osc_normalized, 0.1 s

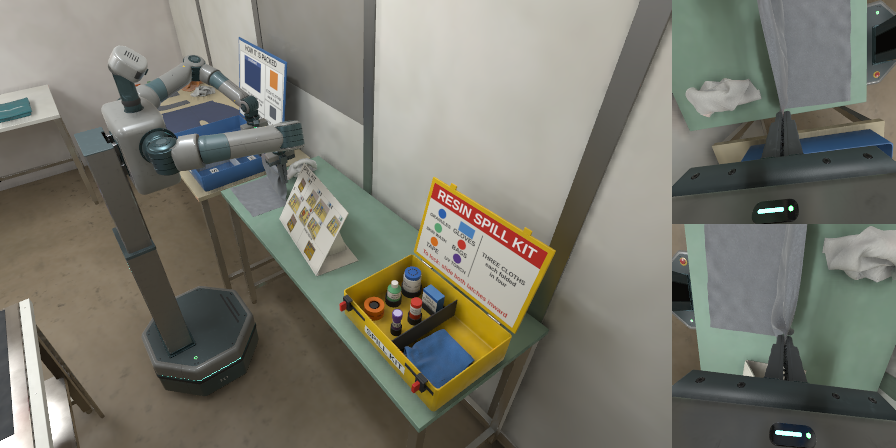R 580 -86 986, 6 5 -100, 100 -6 6, 3. L 589 164 1021, 5 -5 -100, -100 6 -5, 2. Base. Camera -166 -1659 2094, 43 65 -63, 82 -57 -4

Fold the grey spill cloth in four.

[-0.036, 0.002, -0.007, -0.002, -0.022, 0.000, 0.91, -0.046, 0.004, -0.004, -0.002, -0.023, 0.000, 0.99, 0.000, 0.000, 0.000]
